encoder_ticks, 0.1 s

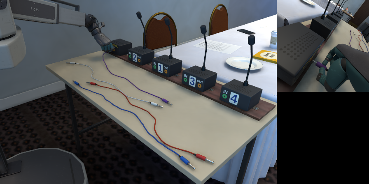R joints -48 73 227 -38 -82 127, 597 418 31, 18 7 -98, 39 -92 0, 0, tips 18 38 105, 19 58 105, 7 33 70, -8 29 64, -17 31 57. Torso joints 697. Base. Camera 244 -1013 549, 32 81 -49, 93 -37 -1
1506,2873,227,1614,1110,3493,0,18,38,105,19,58,105,7,33,70,-8,29,64,-17,31,57,697,0,0,2048

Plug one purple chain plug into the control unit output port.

1507,2874,230,1613,1110,3491,0,20,56,88,22,40,94,7,32,70,-8,28,64,-17,31,57,697,0,0,2048
